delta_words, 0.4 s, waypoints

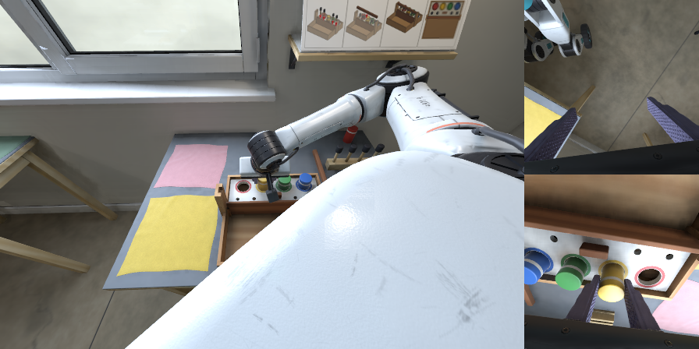R 5 471 371, -1 91 42, -100 0 -4, 42. L -457 288 -124, 0 100 0, -74 0 -67, 128. Base. Head -42 50. Camera 550, 0 77 64, 100 0 0

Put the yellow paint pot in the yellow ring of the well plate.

R down 10 close 6 L right 0 B500500500
